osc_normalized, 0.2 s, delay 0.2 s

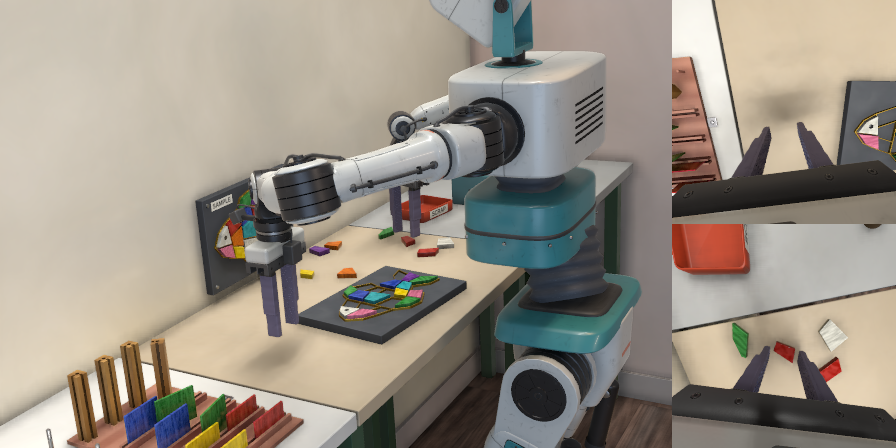R 483 -348 36, 0 1 -100, -94 35 0, 51. L 401 315 74, 0 0 -100, 3 -100 0, 49. Base. Camera -524 1591 751, 50 -81 -30, -86 -51 -8

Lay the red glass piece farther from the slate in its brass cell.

[0.001, 0.000, -0.042, 0.000, 0.000, 0.000, 0.20, 0.000, 0.000, 0.000, 0.000, 0.000, 0.000, 0.24, 0.000, 0.000, 0.000]
